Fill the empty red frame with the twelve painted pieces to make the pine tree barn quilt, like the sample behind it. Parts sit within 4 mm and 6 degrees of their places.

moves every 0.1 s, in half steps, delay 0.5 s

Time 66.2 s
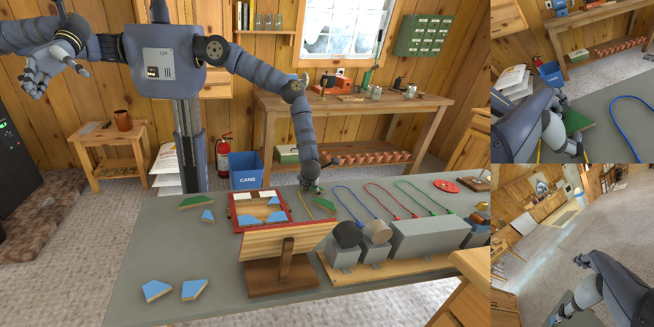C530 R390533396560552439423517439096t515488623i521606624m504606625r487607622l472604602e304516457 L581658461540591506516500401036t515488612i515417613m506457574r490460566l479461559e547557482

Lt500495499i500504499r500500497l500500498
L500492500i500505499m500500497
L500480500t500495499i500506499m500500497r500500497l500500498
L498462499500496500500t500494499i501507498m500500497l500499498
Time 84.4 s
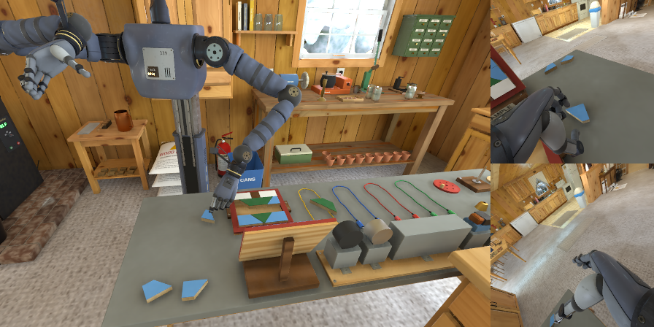C530 R390533396560552439423517439096t515488623i521606624m504606625r487607622l472604602e304516457 L473649418462592507518500598030t516485607i516422608m506456574r490459566l479461559e544565484

hold
L500508500t500502502i500498502
L499516502497500501500
L501520503
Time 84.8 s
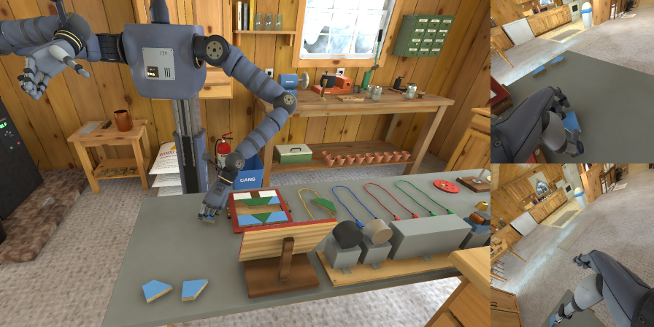C530 R390533396560552439423517439096t515488623i521606624m504606625r487607622l472604602e304516457 L465653415463592510525500597031t516485607i516422608m506456574r490460566l479461559e541569480

L502518501
L500510500
hold
hold
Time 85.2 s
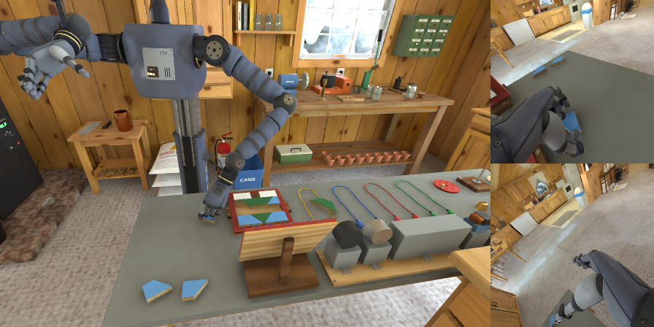C530 R390533395560552439423517439096t515488623i521606624m504606625r487607622l472604602e304516457 L465654415463592510525500597031t516485607i516421608m506456574r490460566l479461559e540569480

hold
Lt501495498i501505498
hold
Li500504498
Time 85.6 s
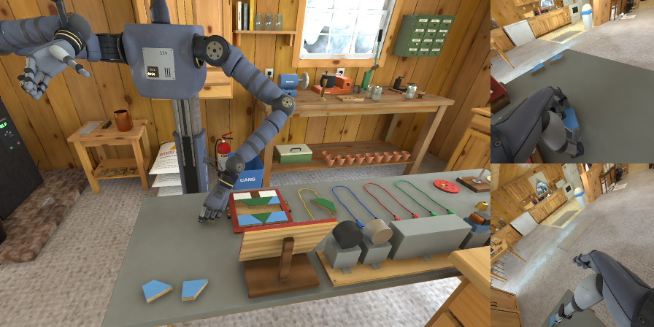C530 R390533396560552439423517439096t515488623i521606624m504606625r487607622l472604602e304516457 L465657415463592509525501597033t516486609i516420610m506456574r490460566l479461559e539571481

Lt500497499i500505499
Li500502499
Lt500492498i501508498m500500498r500500498l500500499
Lm500500497r500500497l500500497
Li501508498m500500497
